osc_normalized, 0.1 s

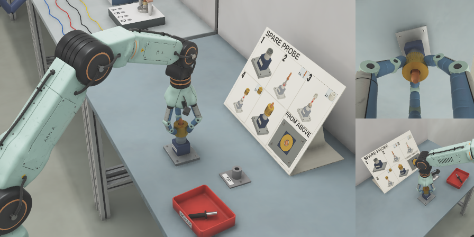R 449 340 101, 0 1 -100, -86 51 0, 34, tips 0 -24 145, 22 13 145, -21 13 146. Camera 201 -1008 1066, 14 81 -56, 98 -19 -2

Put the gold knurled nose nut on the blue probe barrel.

[0.000, 0.000, 0.000, 0.000, -0.002, -0.308, 0.73, 0.000, 0.000, 0.000, 0.000, 0.000, 0.000, 0.000, 0.000, 0.000]
